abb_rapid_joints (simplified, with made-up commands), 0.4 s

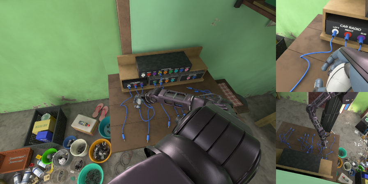R joints -5 53 -23 92 51 -32 60, 414 -286 71, 7 60 -80, 84 -46 -27, 10, tips 14 23 91, 15 56 92, 6 37 63, -8 34 56, -18 32 50. Torso joints 892. Base. Head -41 54. Camera 105 -51 744, 45 -38 -81, -65 -76 0
MoveAbsJ [-4.6,52.8,-23.4,92.2,51.1,-31.7,59.7], v10, fine, tool0;
g_MoveTo 10.4;
Set_thumb [14.2,23.4,90.8];
Set_index [14.5,55.7,92.0];
Set_middle [5.8,37.1,62.8];
Set_ring [-8.2,33.8,55.9];
Set_little [-18.3,32.5,50.1];
Set_torso [892.2];
Set_base [0.0,0.0,0.0];
Set_head [-40.7,53.9];

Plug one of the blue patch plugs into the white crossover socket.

MoveAbsJ [7.3,55.4,-39.3,86.7,87.6,-30.7,6.2], v200, fine, tool0;
g_MoveTo 10.6;
Set_thumb [14.2,22.7,90.4];
Set_index [14.6,56.1,92.1];
Set_ring [-8.3,33.7,56.6];
Set_little [-18.2,32.5,50.2];
Set_head [-40.7,53.8];
